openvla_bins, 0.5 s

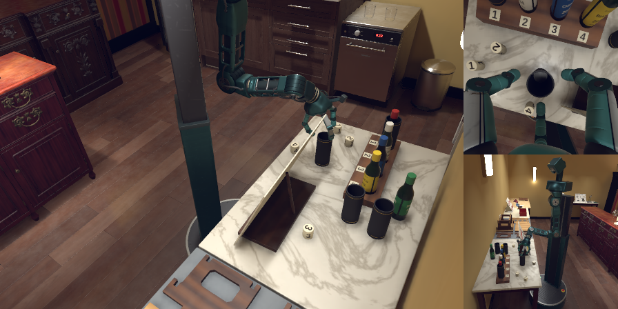R 348 -88 1312, 38 78 51, -71 59 -38, 79, tips 0 -48 152, 41 24 152, -41 24 152. Base. Camera 946, -7 -77 -64

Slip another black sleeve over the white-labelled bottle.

129 138 137 128 128 128 128 128 130 128 126 127 128 130 127 128 128 128 128
